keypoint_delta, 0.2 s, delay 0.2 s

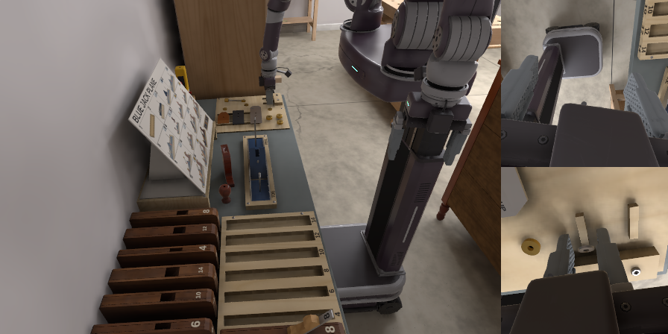R 57 697 1390, 0 100 0, -4 0 100, 27. L 320 393 521, 0 100 1, -97 0 22, 94. Base. Camera 716, -3 62 79, 100 5 0

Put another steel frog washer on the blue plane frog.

R500503500500499500500499500 L500500500500500500500500500 B500500500
